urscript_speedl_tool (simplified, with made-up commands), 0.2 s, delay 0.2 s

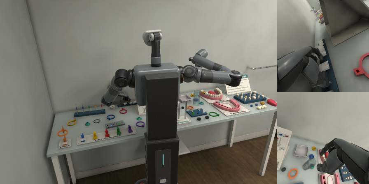R 484 573 1672, -1 100 0, 22 0 98, 17, tips 17 23 124, 26 69 125, 6 44 75, -13 40 67. L -170 891 1782, 4 100 0, -89 3 -45, 20, tips 17 -21 107, 26 -72 109, 6 -44 75, -13 -40 67. Base. Camera 1754, -2 40 92, 100 4 0

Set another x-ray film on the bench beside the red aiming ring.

right: speedl(in_tool([0.000, 0.000, 0.000, 0.00, 0.00, 0.00]), a=5)
right: rq_move(211)
right: set_thumb([0.000, 0.000, 0.000])
right: set_index([0.000, 0.000, 0.000])
right: set_middle([0.000, 0.000, 0.000])
right: set_ring([0.000, 0.000, 0.000])
left: speedl(in_tool([0.000, 0.000, 0.000, 0.00, 0.00, 0.00]), a=5)
left: rq_move(215)
left: set_thumb([0.000, -0.020, 0.000])
left: set_index([0.000, 0.023, 0.000])
left: set_middle([0.000, 0.000, 0.000])
left: set_ring([0.000, 0.000, 0.000])
set_base([0.000, 0.000, 0.00])
